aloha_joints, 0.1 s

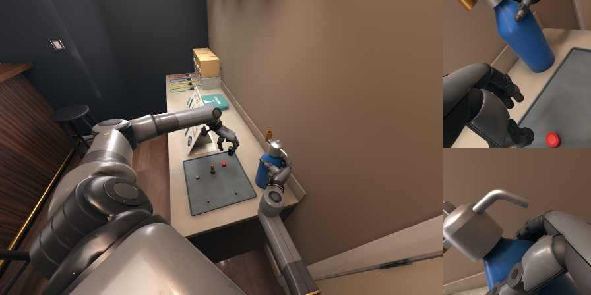R joints 15 1 -46 75 -71 -38 170, 610 111 177, 67 72 -20, 74 -68 1, 80, tips 28 -7 124, 27 85 125, 6 94 124, -17 93 121. L joints 35 72 -41 89 106 -56 -50, 578 342 144, 0 0 -100, -50 87 0, 41, tips 17 -18 124, 26 -75 125, 6 -76 124, -13 -40 67. Torso joints 792. Base. Head 36 44. Camera 112 47 691, 58 42 -70, 58 -81 0
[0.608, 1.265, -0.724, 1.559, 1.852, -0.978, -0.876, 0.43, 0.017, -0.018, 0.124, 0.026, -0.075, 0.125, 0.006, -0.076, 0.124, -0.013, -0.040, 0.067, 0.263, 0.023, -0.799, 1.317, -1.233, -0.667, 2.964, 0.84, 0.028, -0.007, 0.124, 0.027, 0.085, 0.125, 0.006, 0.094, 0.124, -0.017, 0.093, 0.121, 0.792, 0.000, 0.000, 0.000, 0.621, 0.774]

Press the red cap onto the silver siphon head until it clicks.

[0.575, 1.208, -0.733, 1.467, 1.840, -0.951, -0.947, 0.45, 0.017, -0.016, 0.124, 0.026, -0.077, 0.124, 0.006, -0.077, 0.125, -0.013, -0.040, 0.067, 0.269, 0.027, -0.801, 1.283, -1.230, -0.649, 2.983, 0.68, 0.020, 0.033, 0.125, 0.025, 0.058, 0.121, 0.006, 0.079, 0.123, -0.016, 0.086, 0.121, 0.791, 0.000, 0.000, 0.000, 0.620, 0.774]
